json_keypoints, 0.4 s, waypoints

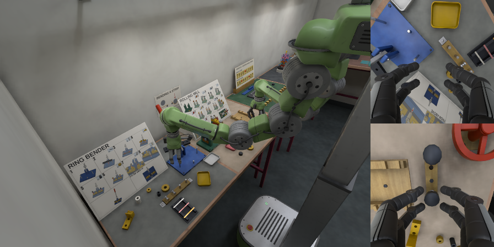R 411 -269 55, 0 0 -100, -100 0 0, 29, tips 18 -22 146, 18 23 146, -18 22 146, -18 -22 147. L 488 432 149, 0 -1 -100, -72 70 -1, 49, tips 19 33 147, 18 -32 146, -18 -32 146, -18 32 146. Base. Camera -63 849 841, 61 -55 -58, -71 -71 -7
{"right": {"points": [411.8, -268.7, 174.9, 436.2, -269.2, 54.9, 386.7, -269.2, 55.0], "thumb": [18.4, -22.5, 146.3], "index": [18.4, 23.0, 146.4], "middle": [-18.4, 22.5, 146.2], "ring": [-18.4, -22.4, 146.6]}, "left": {"points": [487.5, 432.6, 268.7, 463.0, 455.9, 148.5, 512.4, 407.8, 148.8], "thumb": [18.7, 32.5, 146.8], "index": [18.4, -32.4, 146.3], "middle": [-18.4, -32.4, 146.2], "ring": [-18.4, 32.2, 146.4]}, "base": [0.0, 0.0, 0.000]}

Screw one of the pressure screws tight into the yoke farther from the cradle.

{"right": {"points": [411.7, -268.8, 175.0, 427.3, -269.3, 54.9, 395.6, -269.3, 55.0], "thumb": [18.4, -12.8, 146.2], "index": [18.4, 12.9, 146.4], "middle": [-18.4, 12.9, 146.2], "ring": [-18.4, -12.2, 146.6]}, "left": {"points": [487.5, 432.7, 268.7, 462.8, 456.2, 148.5, 512.5, 407.8, 148.9], "index": [18.4, -32.2, 146.1], "middle": [-18.4, -32.1, 146.3], "ring": [-18.4, 32.0, 146.3]}}
